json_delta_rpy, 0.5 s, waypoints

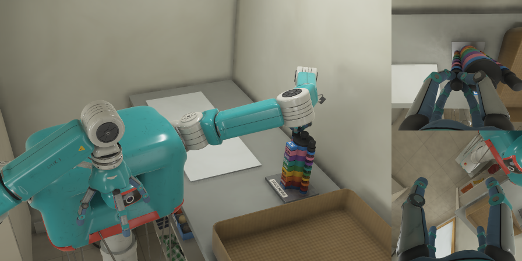R 346 -81 1312, 0 0 -100, 0 100 0, 126, tips 0 -73 123, 72 0 123, 0 72 123, -72 0 123. L 24 719 1100, -1 1 -100, 80 60 0, 13, tips 0 11 121, 11 0 122, 0 -16 121, -16 0 122. Base. Camera 1001 -237 1925, -74 40 -54, 47 88 0

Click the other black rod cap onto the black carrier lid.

{"right": {"position": {"x": -0.3, "y": 2.8, "z": 0.4}, "rotation": {"roll": -0.1, "pitch": 0.0, "yaw": 0.0}}, "left": {"position": {"x": -1.2, "y": 0.5, "z": -4.7}, "rotation": {"roll": -0.5, "pitch": -0.3, "yaw": 0.2}, "grip": 0.00, "thumb": {"thumb_x": 0.0, "thumb_y": -25.9, "thumb_z": -19.8}, "index": {"index_x": -34.9, "index_y": 0.0, "index_z": -31.8}, "middle": {"middle_x": 0.0, "middle_y": 38.0, "middle_z": -30.7}, "ring": {"ring_x": 37.0, "ring_y": 0.0, "ring_z": -30.7}}}
